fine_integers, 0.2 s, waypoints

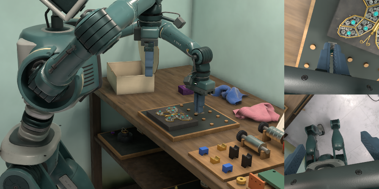R 323 -141 1171, 0 0 -100, 0 -100 0, 110. L 504 214 899, 0 0 -100, -63 78 0, 8. Base. Camera 354 -1452 1567, -4 94 -35, 100 4 1
32292,-14117,117122,-31410,-9,9,11000,50361,21417,89928,10497,-29608,-40,786,0,0,0

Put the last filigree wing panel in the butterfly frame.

32288,-14112,117115,-31413,-10,4,11000,46430,22695,89921,408,-31355,-13,564,46,13,-10
